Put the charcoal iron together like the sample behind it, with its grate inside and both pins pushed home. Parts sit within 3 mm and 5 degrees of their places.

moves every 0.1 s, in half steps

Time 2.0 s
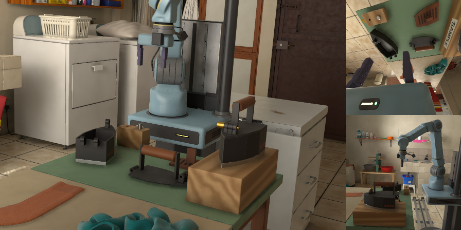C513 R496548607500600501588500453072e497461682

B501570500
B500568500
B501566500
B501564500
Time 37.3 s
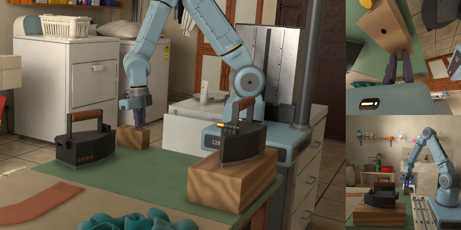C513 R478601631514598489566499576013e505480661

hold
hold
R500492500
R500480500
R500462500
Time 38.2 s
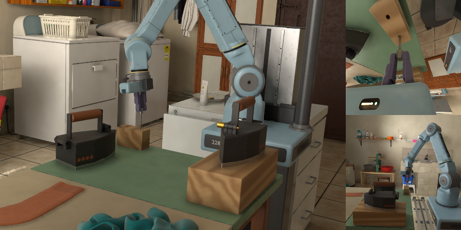C513 R478585631513599489566499576013e517472663

R497408497511500512500
R495412490517500519500
R488424479520500522500
R482442460522500523500
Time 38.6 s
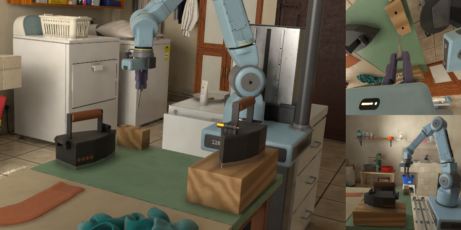C513 R477567629500600500566500575013e534465660

R478458443522500523500
R471476426521500524500
R469488415519500524500
R468496406520498522500
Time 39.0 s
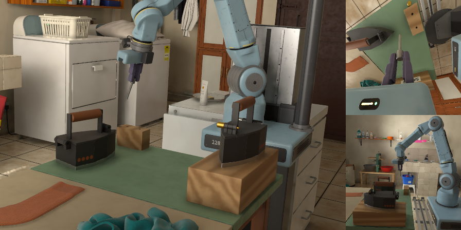C513 R471560614483597516566499575013e533467650

R466498403521498524500
R466498403521500524500
R466498403519500524500
R466498403519500524500
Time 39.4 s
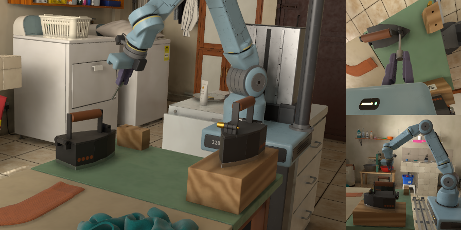C513 R464560592467589530566499575013e526474633

R466498405521500524500
R468496406522498523500
R468498404522498523500
R469502408521500524500
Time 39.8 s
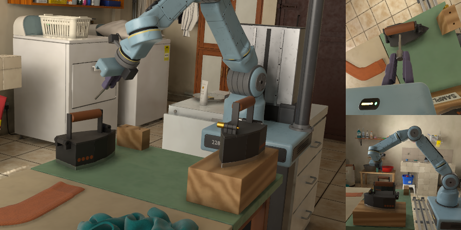C513 R457559572452576543566499575013e522487613

R471510415521500524500
R474524429521498524500
R480540444521498524500
R484556462522500523500
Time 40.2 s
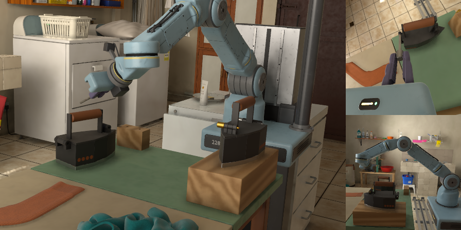C513 R451564556439559554566500575013e523504593

R489570477522500523500
R493584489521500524500
R497594497521500524500e501586454
R497598501522498523500
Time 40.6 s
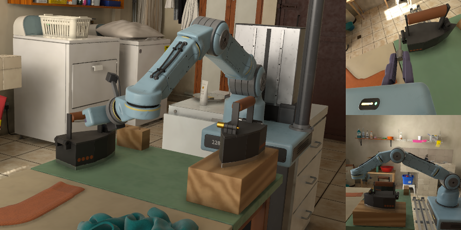C513 R450582553431538562567500575013e524523582

R495594502520498522500
R494578504517500519500
R488558511512500515500
R485532514506500508500
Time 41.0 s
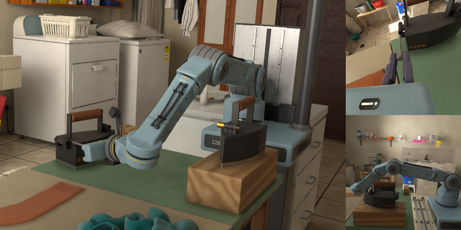C513 R448599554426520565566500575013e525541575

R486512514
R490502509502500501500
hold
hold
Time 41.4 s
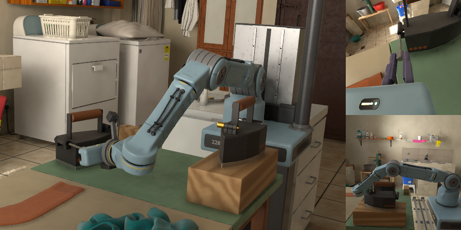C513 R446601556426518565566499575013e523543575

hold
R497500501
R495502502500502500500
R494502506502502501500
R494502506
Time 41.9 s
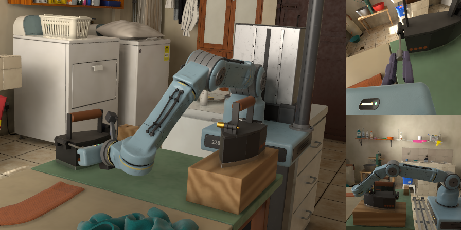C513 R445601556427517566567499574013e523544575

R493500508
R491500507
hold
R497500503
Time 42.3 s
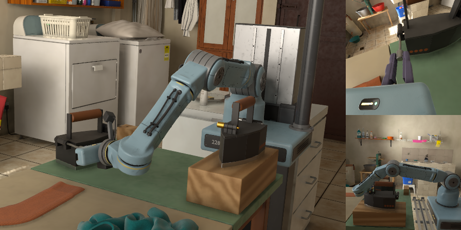C513 R444601558427517566567499574013e522544576

hold
hold
R500500500500502500500
hold
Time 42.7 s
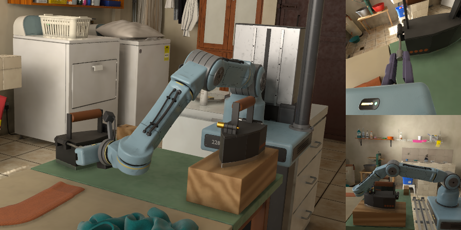C513 R444601558427517566567499574013e522544576

hold
R497500503
R491500507
R484500516
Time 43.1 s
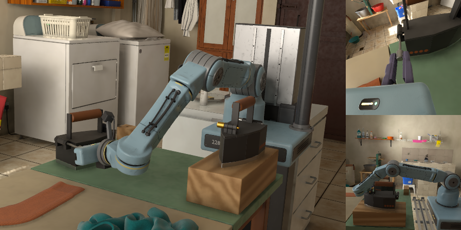C513 R443601559427517567567499574013e521544576

R478500520
R475500523
R477500522
R483500517
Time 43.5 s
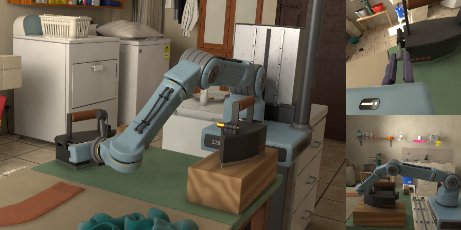C513 R438601563427517567567499574013e518543578

R488500511
hold
hold
hold
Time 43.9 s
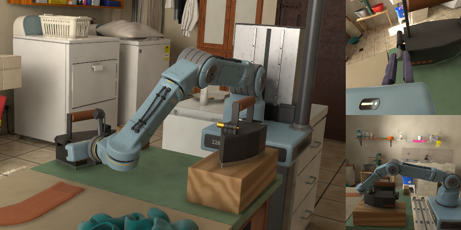C513 R436601565427517566567499574013e517543579

R500500500500500500510
hold
hold
hold
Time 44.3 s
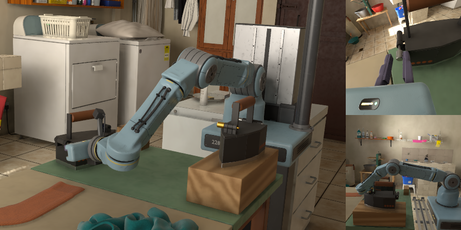C513 R436601565427517566567499574024e517543579

R502500501
R504500501
R506500500
R511500493e502496501
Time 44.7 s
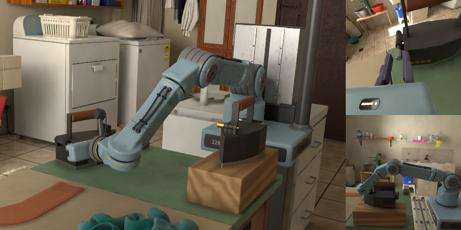C513 R437601565427517566567499574024e518542579

R515500486
R514500486
R509500486
R496502486
